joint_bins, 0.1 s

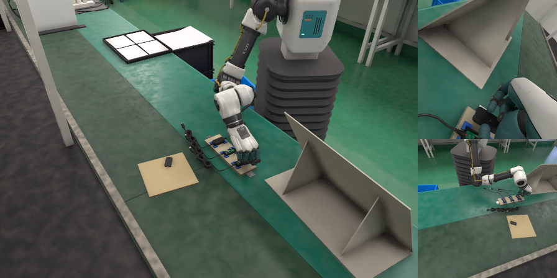R joints 14 25 110 42 -80 -21, 496 -280 37, 4 1 -100, 85 53 4, 10, tips 18 29 107, 18 63 108, 7 44 65, -10 41 58, -22 41 52. Torso joints 281. Base. Camera 1358 -432 810, -79 2 -61, 3 100 -1

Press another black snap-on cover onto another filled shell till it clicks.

128 128 128 128 128 128 0 128 128 128 128 128 128 128 128 128 128 128 128 128 128 128 128 128 128 128
